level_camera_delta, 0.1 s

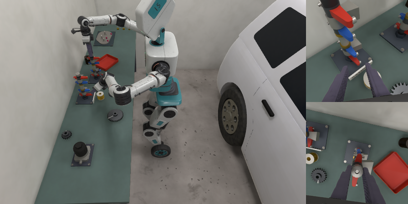R -454 871 1288, 0 100 0, -11 0 99, 28. L -402 1015 1026, -57 77 30, 46 0 89, 43. Base. Camera 1129, 3 74 67, 100 -4 0

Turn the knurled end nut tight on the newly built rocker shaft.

R499500498501552501473 L500500500 B500500500
